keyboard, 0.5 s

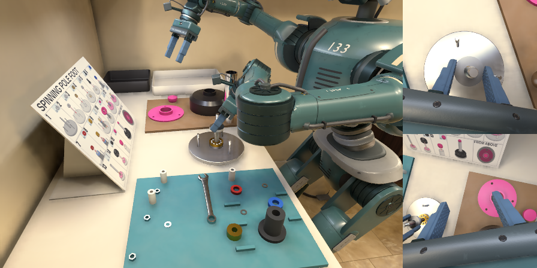R -96 211 876, -42 86 -28, -56 0 83, 71. L 53 381 694, -47 86 19, 37 0 93, 43. Base. Camera 477, 0 52 86, 100 0 0

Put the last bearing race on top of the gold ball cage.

L> f42 x10
